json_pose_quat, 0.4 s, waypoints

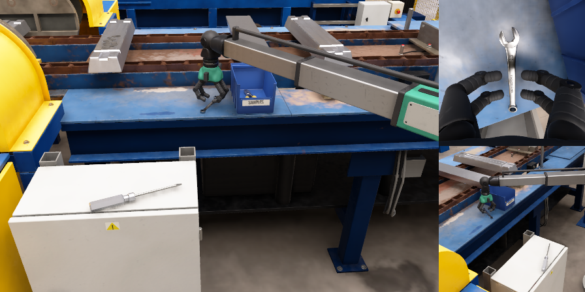R 717 -847 967, 0 1 -100, -89 46 0, 28, tips 18 -22 131, 18 22 130, -18 22 130, -18 -22 130. Camera 802 620 1644, -7 -85 -52, -100 8 0
{"arm": {"position": [0.717, -0.847, 0.967], "rotation": [0.002, -0.520, 0.854, 0.002], "gripper": 0.028, "thumb": [0.018, -0.022, 0.131], "index": [0.018, 0.022, 0.130], "middle": [-0.018, 0.022, 0.130], "ring": [-0.018, -0.022, 0.130]}}

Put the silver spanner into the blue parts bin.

{"arm": {"position": [0.717, -0.847, 0.945], "index": [0.018, 0.021, 0.130], "middle": [-0.018, 0.022, 0.131], "ring": [-0.018, -0.022, 0.131]}}
